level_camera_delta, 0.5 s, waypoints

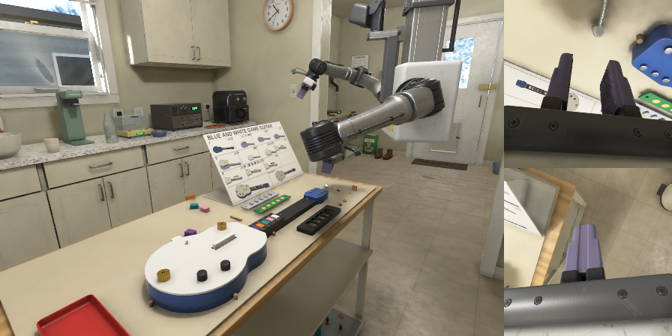R 267 38 1584, -51 85 12, 16 -4 99, 0. L 307 325 1119, -10 97 23, -42 17 -89, 33. Base. Camera 436, -1 27 96, 100 3 0

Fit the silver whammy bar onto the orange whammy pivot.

R500500500 L499566501512496524500
